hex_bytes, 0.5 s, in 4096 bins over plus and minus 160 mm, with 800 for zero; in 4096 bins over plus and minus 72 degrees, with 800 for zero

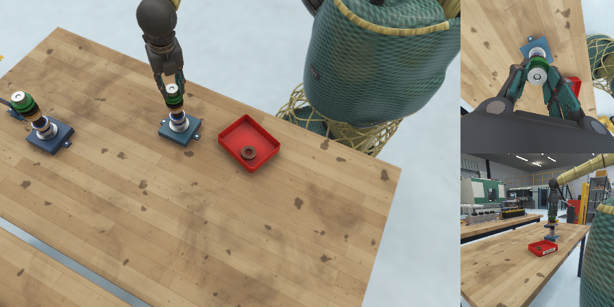R -156 743 629, 0 100 0, 93 0 37, 35. Camera 966, 1 87 49, 100 -1 0

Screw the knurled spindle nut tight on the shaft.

7F480080880580331096E
